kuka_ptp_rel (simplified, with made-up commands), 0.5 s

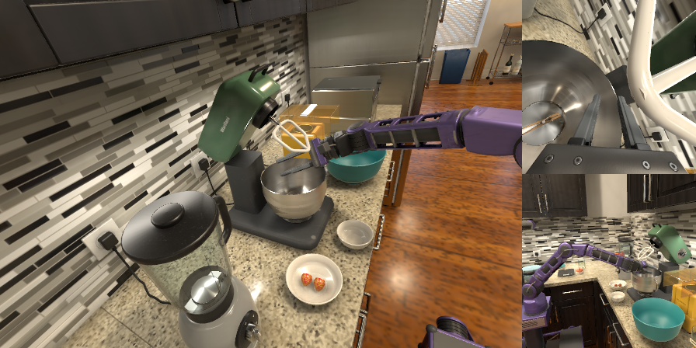R joints 19 41 -6 69 84 42 31, 790 -163 203, 88 31 -36, 47 -48 74, 32. Torso joints 55. Camera 482 400 601, 48 -69 -54, -86 -48 -16

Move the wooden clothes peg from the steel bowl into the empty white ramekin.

PTP_REL {A1 -11.72, A2 -0.42, A3 -6.75, A4 4.01, A5 -3.48, A6 -16.88, A7 21.07}
